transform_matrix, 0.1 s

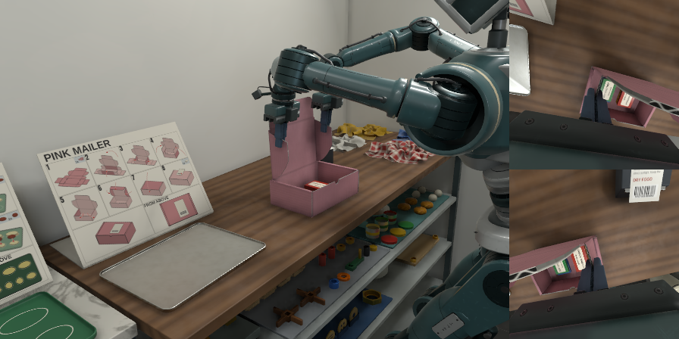R 545 -122 982, 11 -1 -99, -7 -100 0, 2. L 559 101 983, 11 0 -99, -2 -100 0, 2. Base. Camera -240 1124 1340, 63 -71 -32, -76 -65 -4
right matrix: 0.992 -0.066 0.108 0.545 -0.066 -0.998 -0.009 -0.122 0.108 0.002 -0.994 0.982; gripper: 0.002
left matrix: 0.993 -0.020 0.114 0.559 -0.021 -1.000 0.001 0.101 0.114 -0.004 -0.994 0.983; gripper: 0.002
base: 0.000 0.000 0.000

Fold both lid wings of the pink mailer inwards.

right matrix: 0.968 -0.101 0.230 0.531 -0.098 -0.995 -0.024 -0.120 0.231 0.000 -0.973 0.977; gripper: 0.000
left matrix: 0.974 0.024 0.226 0.545 0.022 -1.000 0.007 0.100 0.227 -0.002 -0.974 0.979; gripper: 0.000
